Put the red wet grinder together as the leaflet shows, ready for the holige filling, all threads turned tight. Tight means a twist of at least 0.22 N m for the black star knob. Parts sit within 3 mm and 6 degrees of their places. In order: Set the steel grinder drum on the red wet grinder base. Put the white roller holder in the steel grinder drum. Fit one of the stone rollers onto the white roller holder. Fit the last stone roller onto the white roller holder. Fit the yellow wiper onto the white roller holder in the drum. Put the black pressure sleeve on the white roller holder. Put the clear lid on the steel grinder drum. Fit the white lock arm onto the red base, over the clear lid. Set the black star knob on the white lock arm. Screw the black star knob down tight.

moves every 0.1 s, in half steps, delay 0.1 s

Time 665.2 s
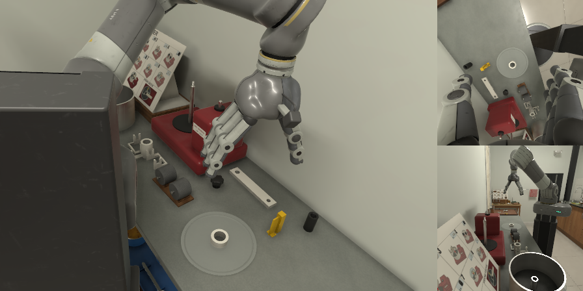C535 R526587367500600500402500480152t500408676i530590678m500590678r470590678e466528445

hold
B495500500
B482500500
B466500500
B455500500
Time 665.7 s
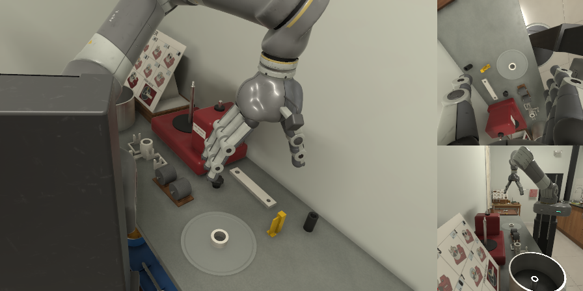C535 R528587361500600499402500480152t500408676i530590678m500590678r470590678e467529437

B452500500
B456500500
B467500500
B484500500
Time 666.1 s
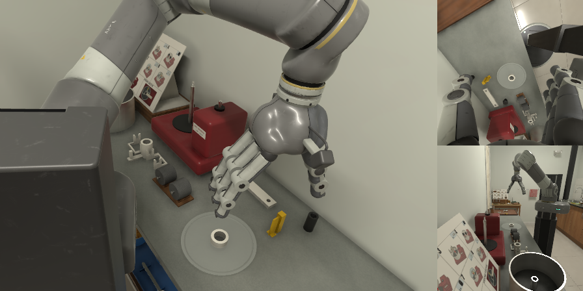C535 R532587341500600500402500480152t500408676i530590678m500590678r470590678e471528419

hold
hold
hold
hold
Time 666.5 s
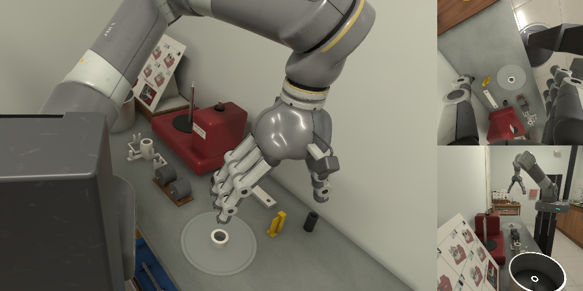C535 R532587341500600500402500480152t500408676i530590678m500590678r470590678e471528418

hold
hold
R486506515498490501500t500505500i500494500m500494500r500494500
R470514532499480503500t500512500i500488500m500488500r500488500
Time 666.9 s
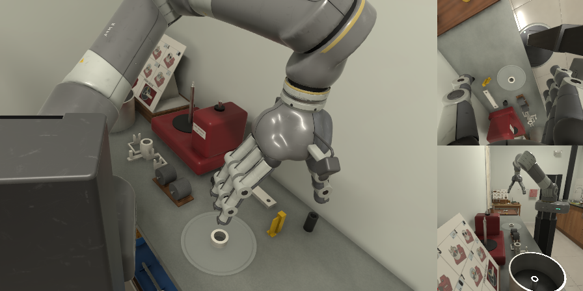C535 R531587342500600500403500477152t500409676i530589678m500589678r470589678e469529419

R453518554499472505500i500489500m500489500r500489500
R442520567499464505500t500510499i500490499m500490499r500490499
R432520578497456507500t500508499i500490499m500490499r500490499
R426518586495452508500t500507500i500489500m500489500r500489500
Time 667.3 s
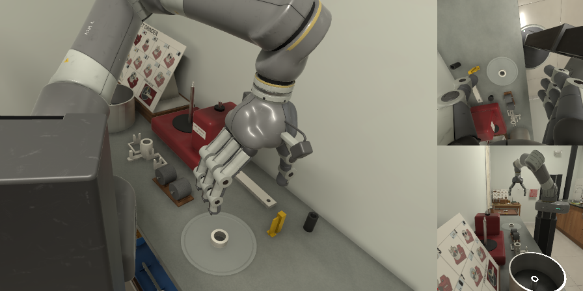C535 R518592356496600497413496451128t500422676i530573678m500573678r470573678e447531424

R424516590495452508500t500506500i500488500m500488500r500488500
R423516589495452508500t500507500i500488500m500488500r500488500
R423514589495452508500t500508500i500488500m500488500r500488500
R422512591495452508500t500508499i500488500m500488500r500488500
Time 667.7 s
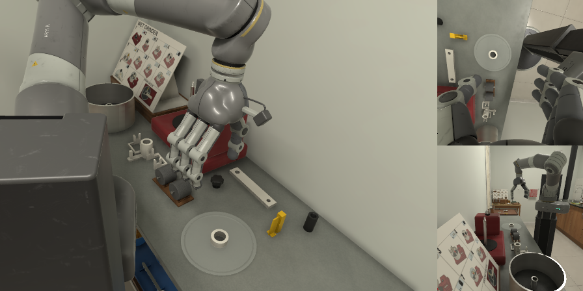C535 R501595376494599491437489423106t500430676i530559678m500559678r470559678e415537421

R421514594495450508500t500509499i500488500m500488500r500488500
R421514594494450506500t500510500i500488500m500488500r500488500
R421512594496450505500t500510500i500488500m500488500r500488500
R419512595496450505500t500511500i500488500m500488500r500488500
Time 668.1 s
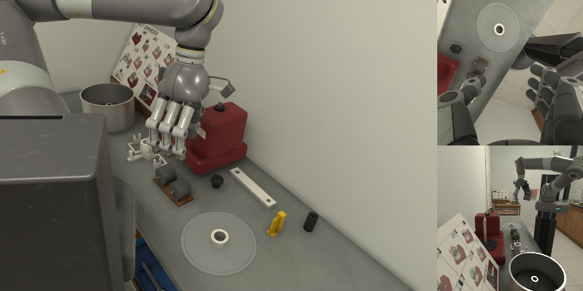C535 R483598396496599483471483406082t500440676i530545678m500545678r470545678e388543409

R419512595493450504500t500511500i500488500m500488500r500488500
R419512595492452502500t500511500i500489500m500489500r500489500
R419512595494450501500t500512500i500495500m500495500r500495500
R419512595494450501500t500512500i500496500m500496500r500496500
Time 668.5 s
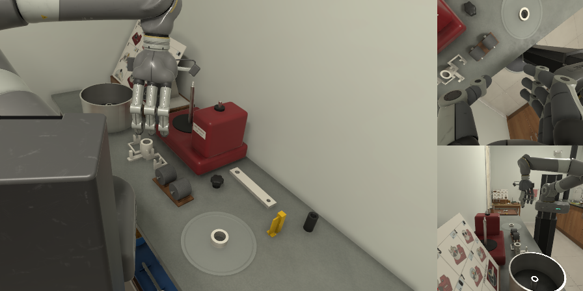C535 R465601417503597476509476403057t500452676i530533678m500533678r470533678e373547395

R419512595494450501500t500512500
R418514596496450500500t500512500
R419514595495450499500t500506499i500496499m500496499r500496499
R418514593495450499500t500502500i500499500m500499500r500499500e484518484
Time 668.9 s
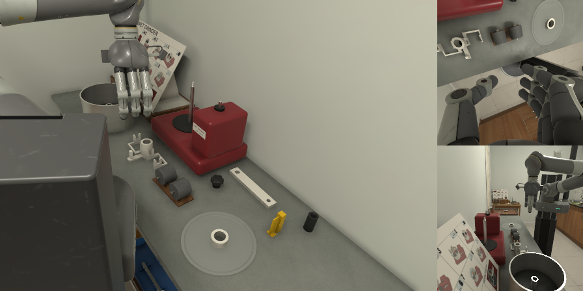C535 R447604437514595474545470416043t500464676i530530678m500530678r470530678e367550388

R418516593496450498500t500505499i500498500m500498500r500498500e488522491
R418516593495450496500t500513497i500494499m500494499r500494499e491520496
R418516593497450495500t500502500i500500501m500500501r500500501e496520505
R421518594498450497500i500502500m500502500r500502500e499518505
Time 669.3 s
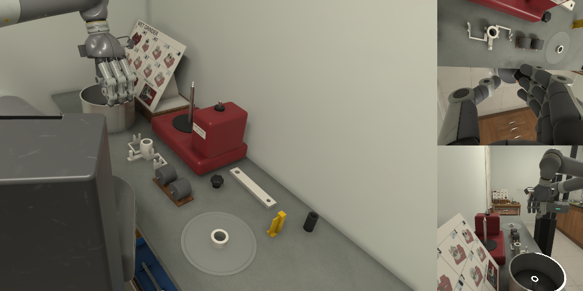C535 R429607458527593477572464440031t500472674i530526678m500526678r470526678e365554387

R420520592498450497500e503520512
R420518592499450494500e504520514
R420520592499450494500e507524519
R420524592500450496500e510526524
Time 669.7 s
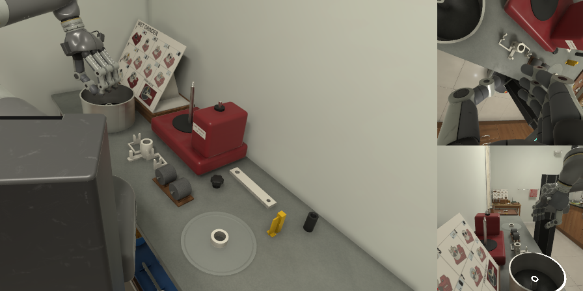C535 R411611478539591487587459473039t500468676i530530678m500530678r470530678e366559391

R424526590501450495500e511528526
R422528591501448495500e516528530
R424532590501448495500e520528530
R428536585504450495500e520528533
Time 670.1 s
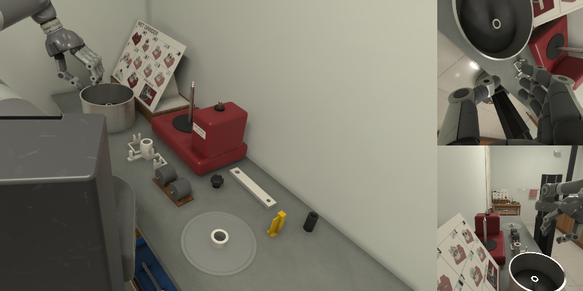C535 R393618498546589502588454508039t500468676i530530678m500530678r470530678e370565398

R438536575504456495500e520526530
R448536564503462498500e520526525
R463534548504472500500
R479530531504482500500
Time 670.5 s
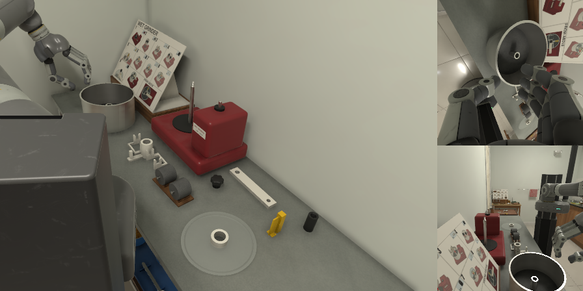C535 R381626511547587517581450532039t500468676i530530678m500530678r470530678e374571405

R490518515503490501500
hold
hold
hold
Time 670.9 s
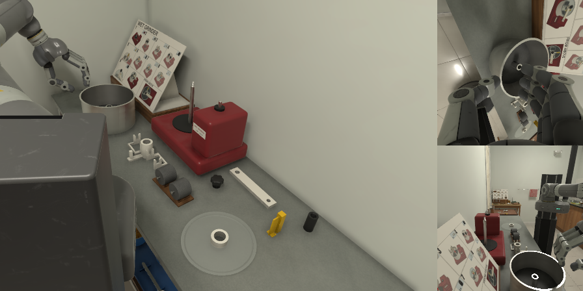C535 R380628513546586520579450535039t500468676i530530678m500530678r470530678e375572405

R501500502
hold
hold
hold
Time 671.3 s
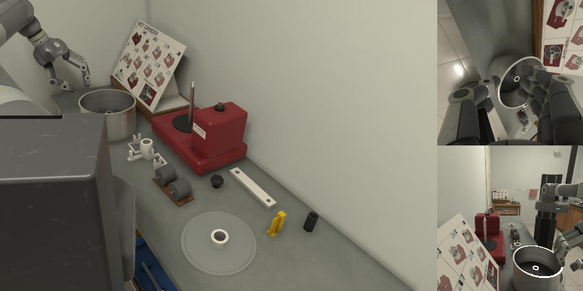C535 R380628514546587520579450535039t500468676i530530678m500530678r470530678e375572405

hold
R509490483
R515484463
R519486446
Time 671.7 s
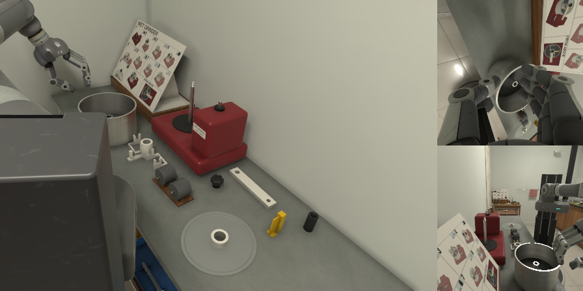C535 R382626510546587520579450535039t500468676i530530678m500530678r470530678e370570399

R522496443
R518506456
R513510471
R506508487
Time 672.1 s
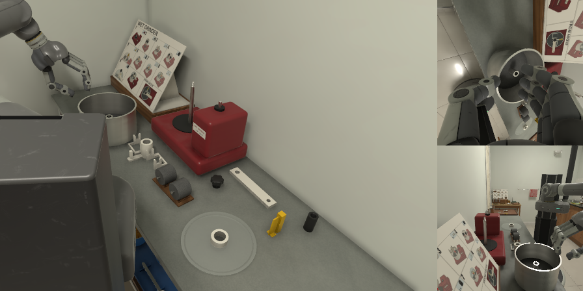C535 R386627500545587520580450535039t500468676i530530678m500530678r470530678e362569388

hold
hold
hold
hold
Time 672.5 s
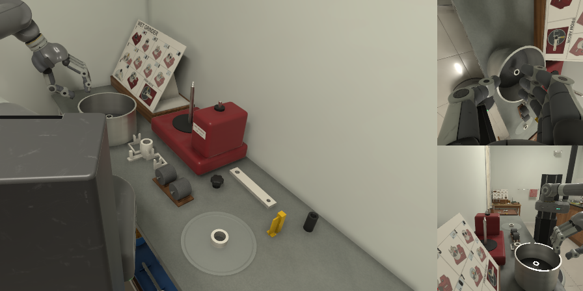C535 R386627500546587520579450535039t500468676i530530678m500530678r470530678e362569387

R509508480e488510484
R515518463
R513526464
R510532473
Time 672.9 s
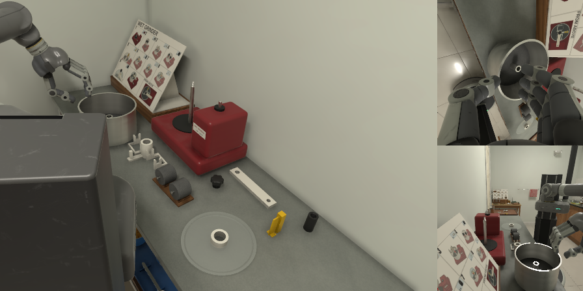C535 R388631494546587520579450535039t500468676i530530678m500530678r470530678e358571381

R506538487
R502538496
R502538499
R500534500
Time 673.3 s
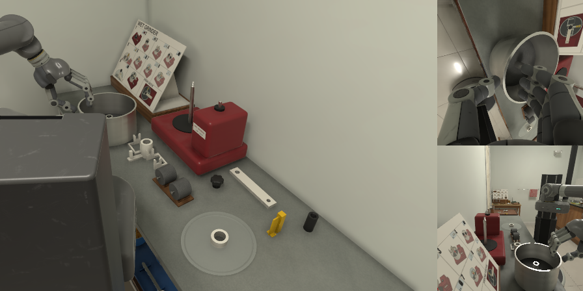C535 R389639492546587520579450535039t500468676i530530678m500530678r470530678e357575380

R500518500
R500504500
hold
hold
R500518500t500504500i500496500m500496500r500496500
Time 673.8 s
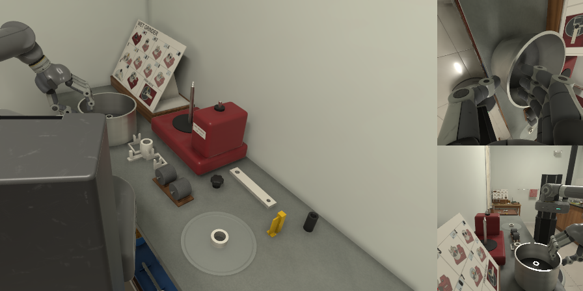C535 R389642492546587520579450535039t500468676i530530678m500530678r470530678e357577380

R500536500
R500546500t500504500i500496500m500496500r500496500e501534502
R500546500t500504500i500496500m500496500r500496500
R502540499t500504500i500496500m500496500r500496500
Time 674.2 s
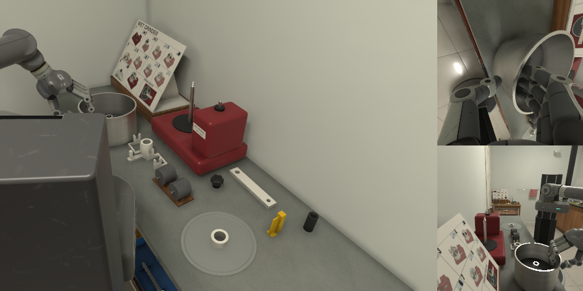C535 R389648492546587520579450535032t500471676i530527678m500527678r470527678e358581380

R499530498t500504500i500496500m500496500r500496500
R496522498t500504500i500496500m500496500r500496500
R495516499t500504500i500496500m500496500r500496500
Rt500504500i500496500m500496500r500496500
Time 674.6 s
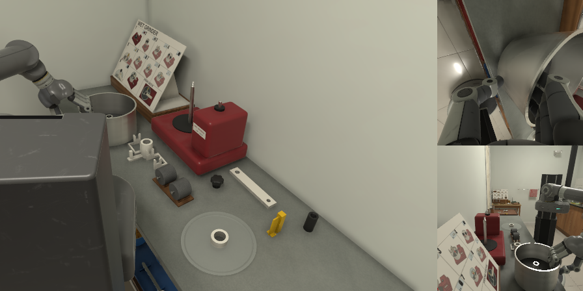C535 R388656492546587520579450535024t500475675i530522678m500522678r470522678e358585380

Rt500504500i500496500m500496500r500496500
Rt500504500i500496500m500496500r500496500
Rt500499500i500496500m500496500r500496500
Ri500496500m500496500r500496500
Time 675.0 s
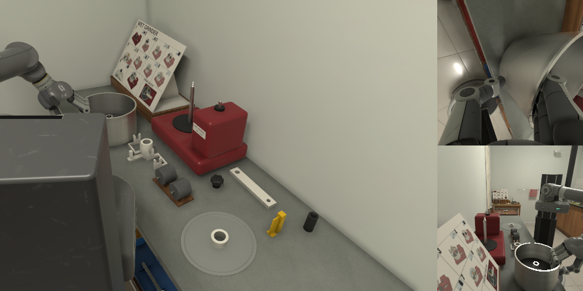C535 R388657492546587520579450535015t500479676i530517678m500517678r470517678e358586380

R502500499i500496500m500496500r500496500
Ri500496500m500496500r500496500
Ri500496500m500496500r500496500
Ri500501500m500496500r500501500
Rm500496500
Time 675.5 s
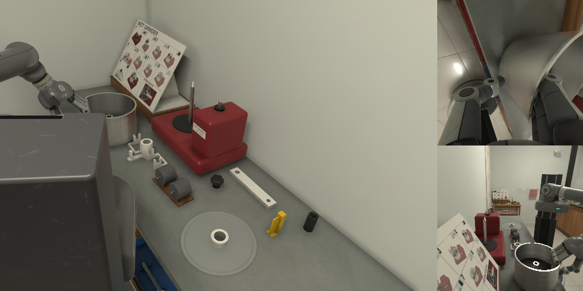C535 R388657492546587520579450535011t500477676i530513678m500511678r470513678e358586380

Ri500499500m500501500r500499500
Rt500511496i500493498m500496498r500493498
Rt500521491i500487495m500491495r500487495
Rt500528487i500483493m500486494r500483493
Rm500489495
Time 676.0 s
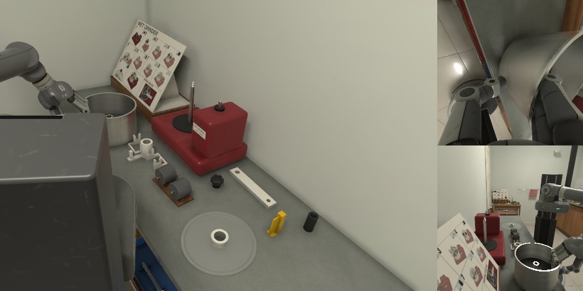C535 R388657492546587520580450535002t500481674i530512678m500506676r470512678e358586380

Ri500484493r500484493
hold
hold
R497488499501500495500
R497478499504500491500
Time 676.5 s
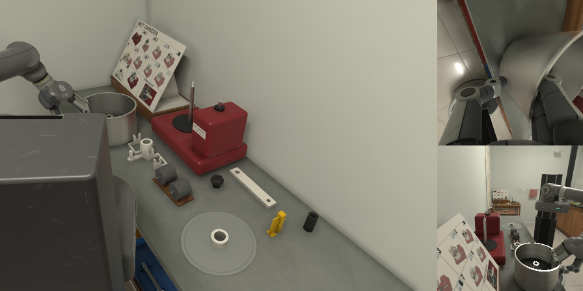C535 R388657492545587519580451535001t500482674i530511677m500506676r470511678e358585380

R498466501507500489500
R500456500506500487500
R499454498506500487500
R501452502508502486500
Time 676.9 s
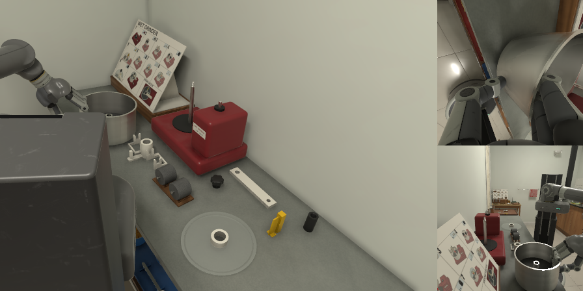C535 R388653492548585521578447534002t500479675i530511677m500505676r470510677e357585379

R502444503
R504428502504502488500e499496498
R507418503504504488500
R515414505504506488500
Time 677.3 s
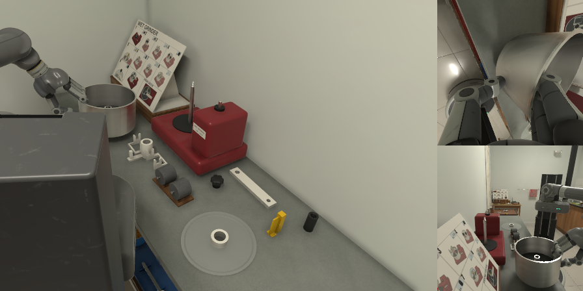C535 R388641493550584521578446532003t500478675i530510677m500504676r470510677e357579380

R525414506504506488500
R536410509504506488500
R545412508504506488500
R548414506504506488500
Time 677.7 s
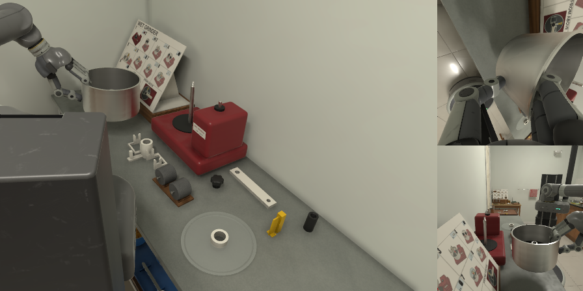C535 R394623495551584518579446529002t500478675i530510677m500504676r470510677e360568384

R554420505504506488500
R558424507504506488500
R562428507503508489500
R564430506503508489500e515490521
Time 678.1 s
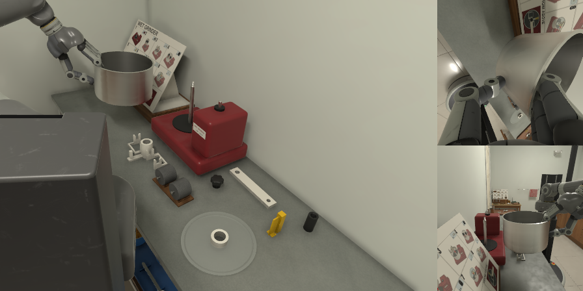C535 R407608497552584516580446525003t500478675i530510677m500504676r470510677e364559388

R567432506503506486500e513496518
R569438505503506486500e514490515
R573442505504506488500e516488519
R575444504503506489500e519488519
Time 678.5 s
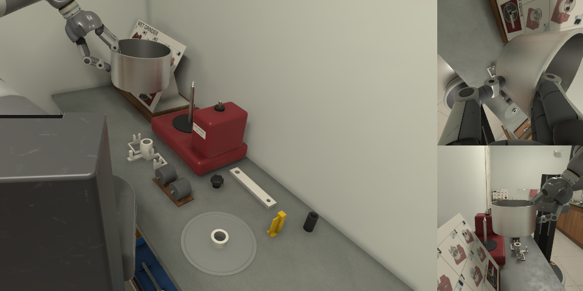C535 R422596499553584513581446521003t500478675i530510677m500504676r470510677e370553394

R578448505502506487500e521492523
R578452505503506486500e520492521
R580458505504506488500
R582464504503506489500
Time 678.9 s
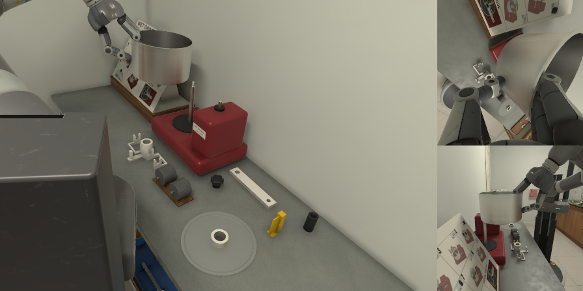C535 R438588500553584511582446518003t500478675i530510677m500504676r470510677e375549399

R578472502502506487500
R569484503
R553496503504504488500
R543502502
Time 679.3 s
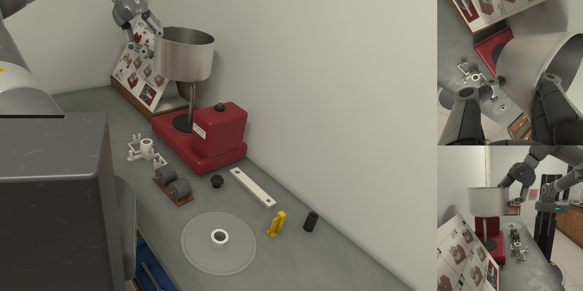C535 R456584502554584508583446515003t500478675i530510677m500504676r470510677e383545405

R528506500502502487500
R513506499
R499500498
R496492498
